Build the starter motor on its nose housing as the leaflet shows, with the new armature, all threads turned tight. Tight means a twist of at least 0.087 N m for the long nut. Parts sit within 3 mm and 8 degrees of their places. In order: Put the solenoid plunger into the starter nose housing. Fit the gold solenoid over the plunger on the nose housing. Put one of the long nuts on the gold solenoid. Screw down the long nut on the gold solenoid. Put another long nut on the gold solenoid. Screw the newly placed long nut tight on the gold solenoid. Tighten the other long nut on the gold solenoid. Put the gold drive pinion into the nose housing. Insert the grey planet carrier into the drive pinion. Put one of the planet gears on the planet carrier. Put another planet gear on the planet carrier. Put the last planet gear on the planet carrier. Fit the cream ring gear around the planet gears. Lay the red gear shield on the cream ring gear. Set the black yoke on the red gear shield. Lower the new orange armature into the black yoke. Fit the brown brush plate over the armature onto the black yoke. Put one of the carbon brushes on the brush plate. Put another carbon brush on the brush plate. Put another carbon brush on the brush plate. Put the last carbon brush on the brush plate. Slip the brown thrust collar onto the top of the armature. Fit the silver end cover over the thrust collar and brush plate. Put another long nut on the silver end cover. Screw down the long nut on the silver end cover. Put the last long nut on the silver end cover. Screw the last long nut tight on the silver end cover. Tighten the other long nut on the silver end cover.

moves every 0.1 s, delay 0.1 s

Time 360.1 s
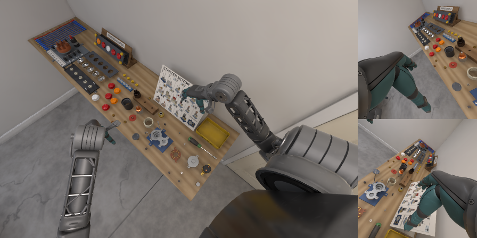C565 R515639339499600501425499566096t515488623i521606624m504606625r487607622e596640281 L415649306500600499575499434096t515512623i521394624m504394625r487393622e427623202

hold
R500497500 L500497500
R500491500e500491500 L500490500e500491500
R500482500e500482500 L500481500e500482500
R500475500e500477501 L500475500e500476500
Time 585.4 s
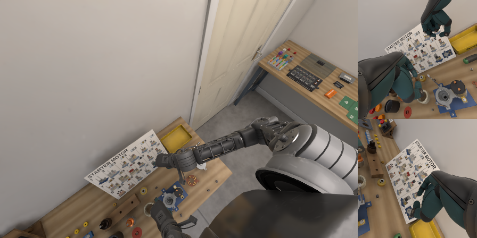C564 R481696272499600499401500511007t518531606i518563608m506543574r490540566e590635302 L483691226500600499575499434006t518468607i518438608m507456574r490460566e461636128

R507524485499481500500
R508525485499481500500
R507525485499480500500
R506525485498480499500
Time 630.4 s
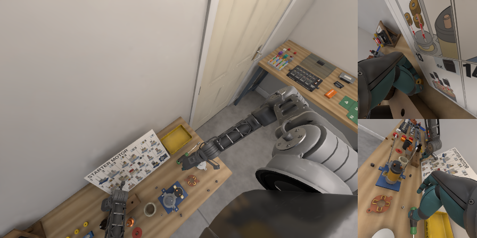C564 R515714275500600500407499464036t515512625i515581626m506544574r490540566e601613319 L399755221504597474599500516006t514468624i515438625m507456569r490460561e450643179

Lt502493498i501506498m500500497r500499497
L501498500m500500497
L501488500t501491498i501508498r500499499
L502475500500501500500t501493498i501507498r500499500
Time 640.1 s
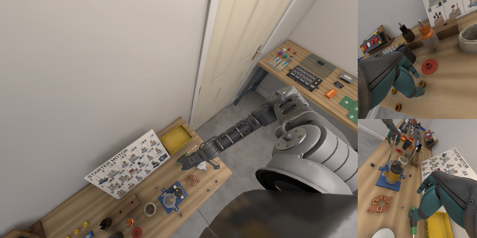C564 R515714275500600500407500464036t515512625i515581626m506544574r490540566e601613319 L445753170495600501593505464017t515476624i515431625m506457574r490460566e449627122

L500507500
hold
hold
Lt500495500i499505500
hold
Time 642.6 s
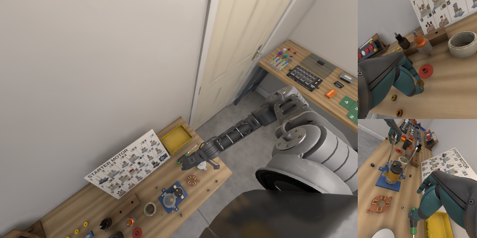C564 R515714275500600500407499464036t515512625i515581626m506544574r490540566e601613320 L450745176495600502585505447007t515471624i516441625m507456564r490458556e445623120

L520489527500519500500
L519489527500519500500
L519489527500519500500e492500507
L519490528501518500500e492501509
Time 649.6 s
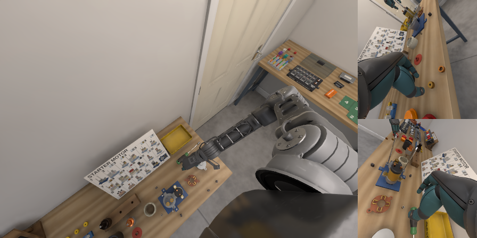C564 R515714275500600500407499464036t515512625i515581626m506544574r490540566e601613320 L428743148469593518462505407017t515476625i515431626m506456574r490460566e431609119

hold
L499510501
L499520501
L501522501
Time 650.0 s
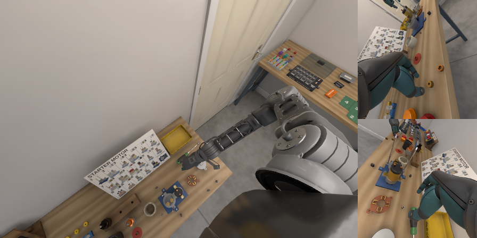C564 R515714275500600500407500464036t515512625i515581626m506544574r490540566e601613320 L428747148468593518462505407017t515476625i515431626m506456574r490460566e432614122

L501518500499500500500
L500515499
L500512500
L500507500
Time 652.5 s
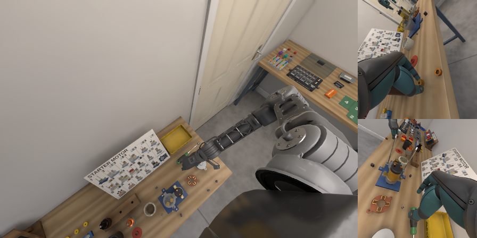C564 R515714275500600500407499464036t515512625i515581626m506544574r490540566e601613320 L433747156469593519457504410008t514471624i516441626m507456564r490458557e431612122

L529478542500509500500m500500501r500499501
L528478542500509500500
L528478543501509499500
L528478542501509499500
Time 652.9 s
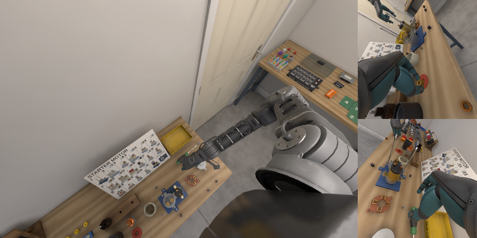C564 R515714275500600500407499464036t515512625i515581626m506544574r490540566e601613320 L445738174472593522446503416008t515471624i516440626m507455565r490457558e429607120

L528479542500508500500
L529480540500508500500
L527480539500508500500
L520484531500506500500
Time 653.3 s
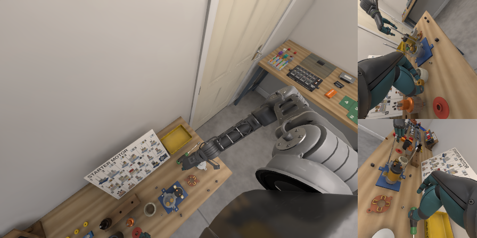C564 R515714275500600500407500464036t515512625i515581626m506544574r490540566e601613320 L457729191475593525436504423008t515471624i516440626m507455565r490457558e431609118

L517488523501505499500t500492498i501508498e522511489
L513491518501504500500t500490498i501509497e527512487
L509492516501503501500t500493499i501507498m500500499e527511489
L508493514500503500500t501492499i501508498
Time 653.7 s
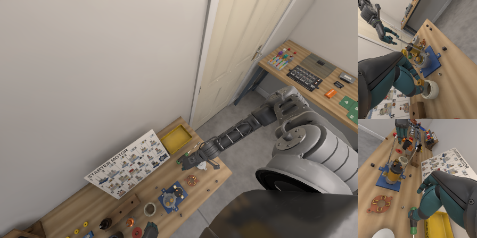C564 R515714275500600500407499464036t515512625i515581626m506544574r490540566e601613320 L464724201477593528431505428008t514471624i516441626m507455565r490457558e442614113

L511490519500504500500t501493498i501507498
L518485530500506500500m500500501
L527480538500507500500t501492498i501508498
L526478543500508501500i501507498
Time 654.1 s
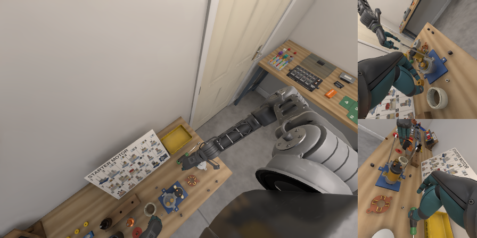C564 R515714275500600500407500464036t515512625i515581626m506544574r490540566e601613319 L470720211480594529426505433008t514471624i516441626m507456565r490457558e451621114

L527484542500508501500
L526497540500509500500t501493499e513530527
L522512533500508500500e506527531
L512527519500505500500
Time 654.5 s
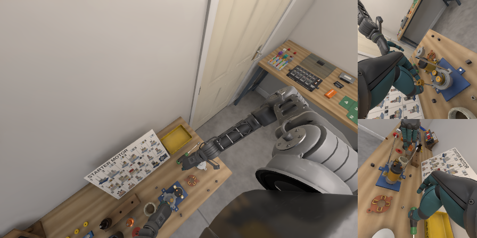C564 R515714275500600500407500464036t515512625i515581626m506544574r490540566e601613319 L481716228483593531418504443008t514471624i516441626m507456565r490457558e458633123

L505535506500503499500t502491497i502508497
L500532500t502489497i502510497m500500499r500500499
L499522500t502488497i502511497
L501511499t501490498i501510497m500500498r500500499
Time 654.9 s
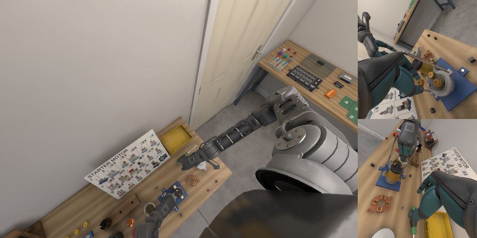C564 R515714275500600500407500464036t515512625i515581626m506544574r490540566e601613319 L483728231485594532416505446008t514471624i516441626m507455565r490457557e458637130

Lt501493499i500507498
Lm499500500
Lm500500501r500500501
Lt501492498
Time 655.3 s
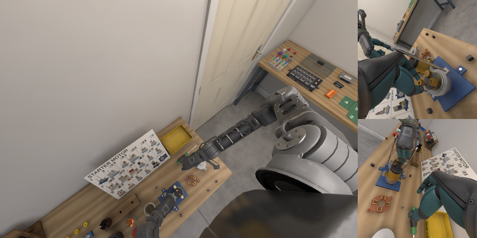C564 R515714275500600500407499464036t515512625i515581626m506544574r490540566e601613319 L484730231485594532416505446008t514471625i516441626m506455564r490457557e458637130

hold
L500501500
L500502500
L500503500
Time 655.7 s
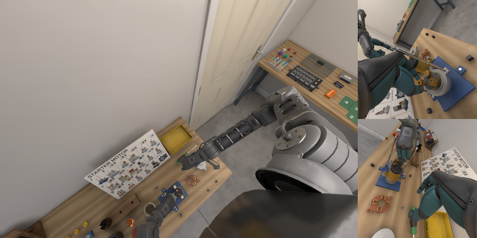C564 R515714275500600500407499464036t515512625i515581626m506544574r490540566e601613319 L484730231485594532416505446008t514471625i516440626m507455564r490457558e458637131

L500505500
L500505500
L500504500
L500504500
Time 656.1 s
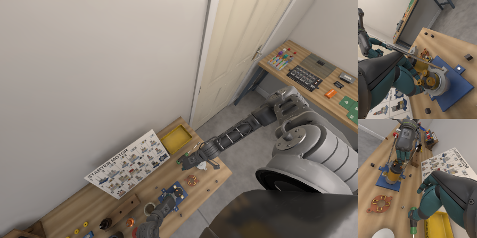C564 R515714275500600500407499464036t515512625i515581626m506544574r490540566e601613319 L484732231485594532416505446008t514471625i516440626m507455564r490457558e458638131

L500505500
L500505500
L500503500
hold
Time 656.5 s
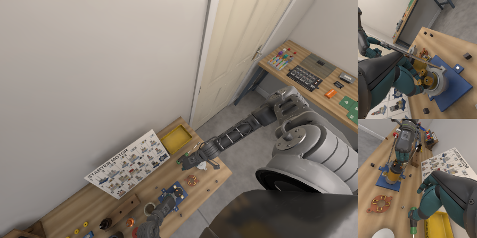C564 R515714275500600500407500464036t515512625i515581626m506544574r490540566e601613319 L484734231485594532416505446008t514471625i516440626m507455564r490457558e458638132

L500501500
hold
hold
Li501508497m500500501
Lt501494498i501507498
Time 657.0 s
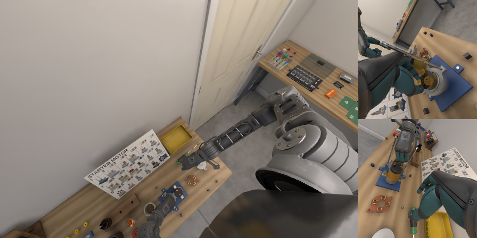C564 R515714275500600500407499464036t515512625i515581626m506544574r490540566e601613319 L484734231485594532416505446008t514471624i516440626m507456565r490457558e458638132

Lt500497499i500503499
Lt500501500i500499500m500500499
Lt500502500i500497500
Lt500504500i499496500
Lt500504500i499496500
Lt501501500i500495500m500500502r500501502
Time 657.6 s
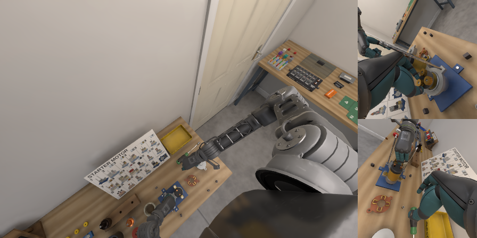C564 R515714275500600500407499464036t515512625i515581626m506544574r490540566e601613319 L484734231485594532416505446013t513475624i515437626m507456564r490457558e458638132

Lt501498500i500497500r500501505
Lm499501507r500502506
Lt501498500m499500505r500501505
Lm500499504r500501503
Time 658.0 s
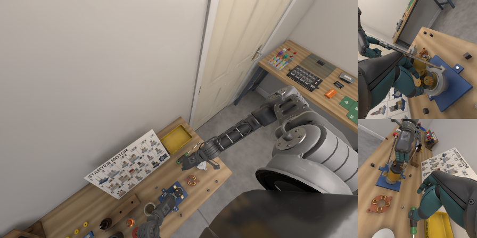C564 R515714275500600500407499464036t515512625i515581626m506544574r490540566e601613319 L484734231485594532416505446014t514474624i515433626m506456569r490459563e458638132

Li500501499m500500502r500500502
Lm500500502
Li500501500m500500502
Lm500500502
L500496500
L500491500
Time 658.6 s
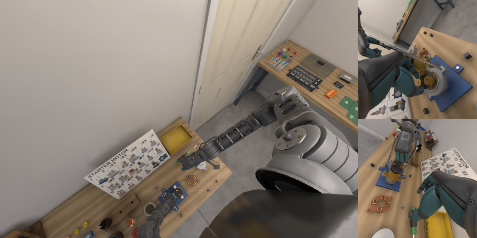C564 R515714275500600500407499464036t515512625i515581626m506544574r490540566e601613319 L484734231485594532416505446013t515473624i515434626m506456573r490459566e458638132

L500487500m500500501
L500484500
L500481500
L500479500e497494491
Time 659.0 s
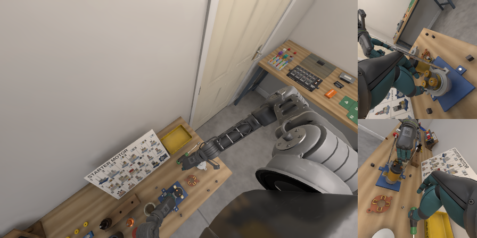C564 R515714275500600500407499464036t515512625i515581626m506544574r490540566e601613319 L484728231485594532416505446013t515473624i515434626m506456574r490459566e459636129

L500477500e496493491
L500476500
L500476499499499500500
L499475500499498500500
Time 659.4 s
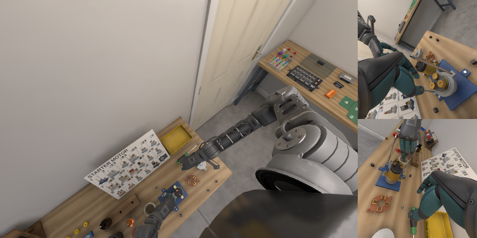C564 R515714275500600500407499464036t515512625i515581626m506544574r490540566e601613319 L484719231485594532416505446013t515473624i515434626m506456574r490459566e458634125

L496476498498496499500
L492478496497494498500
L487486493497493497500
L482494491497493498500t500502500i500498500e492491492
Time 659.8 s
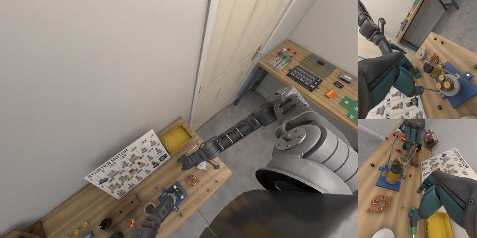C564 R515714275500600500407499464036t515512625i515581626m506544574r490540566e601613319 L481709230484595528420504440013t515473624i515434626m506456574r490459566e459631121

L480503489497493498500t500514500i500486500
L480508490497493498500t500526500i500474500
L481512490497493498500t500527500i500473500
L481512490497493498500
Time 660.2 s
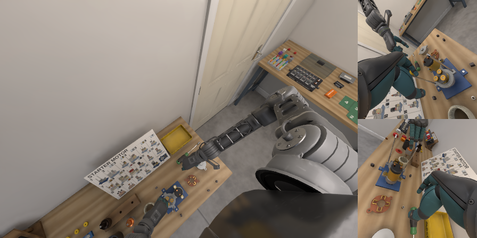C564 R515714275500600500407499464036t515512625i515581626m506544574r490540566e601613319 L473710225485596522427504432042t515492625i515413626m506456574r490459566e456628119

L481512489497493498500
L480512490497493498500
L481513490497494498500
L482513491497494498500
